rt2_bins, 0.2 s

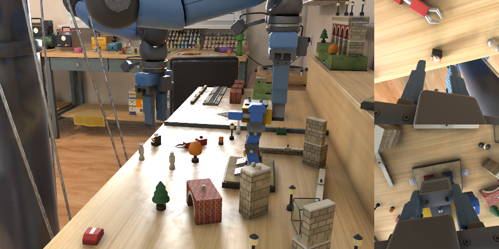R 496 1 985, 1 -1 -100, 0 -100 1, 47. L 190 151 878, 0 0 -100, -45 -89 0, 34. Base. Camera 461 -747 1138, -19 94 -29, 98 20 0

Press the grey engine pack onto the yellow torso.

0 128 128 132 128 128 128 154 128 128 128 128 128 128 162 128 128 128
